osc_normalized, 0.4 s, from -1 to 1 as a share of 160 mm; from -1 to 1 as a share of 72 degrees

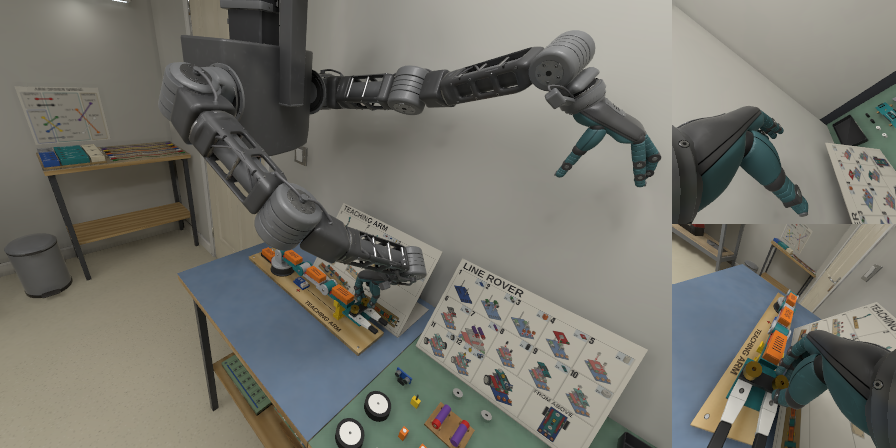R 405 3 969, -1 0 -100, -93 36 1, 21, tips 15 28 125, 24 64 126, 6 64 126, -10 40 67. L 790 54 1452, 14 25 -96, -99 2 -14, 96, tips 15 12 123, 21 -106 124, 4 -106 125, -13 -107 122. Base. Camera 633 -673 1591, -41 78 -47, 85 51 10

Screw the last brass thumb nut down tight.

[0.003, -0.003, -0.001, 0.000, 0.000, -0.007, 0.93, -0.001, 0.039, -0.015, -0.004, -0.028, -0.009, 0.000, -0.026, -0.009, -0.001, 0.000, -0.009, 0.000, 0.000, 0.000, 0.000, 0.000, 0.000, -1.00, 0.000, 0.000, 0.000, 0.000, 0.000, 0.000, 0.000, 0.000, 0.000, 0.000, 0.000, 0.000, 0.000, 0.000, 0.000]
